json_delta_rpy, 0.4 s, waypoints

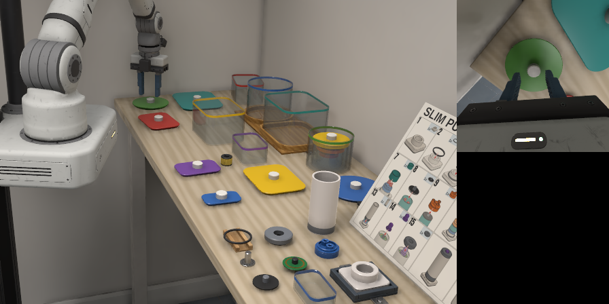R 200 562 44, 0 0 -100, 96 -26 0, 44. Base. Camera 491 -1417 671, -1 92 -38, 100 3 4

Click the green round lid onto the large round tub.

{"arm": {"position": {"x": 2.6, "y": 1.2, "z": -21.4}, "rotation": {"roll": 0.0, "pitch": 0.0, "yaw": 0.5}, "grip": 0.04}, "base": {"forward": 0.1, "left": 0.0, "turn_left": 0.0}}
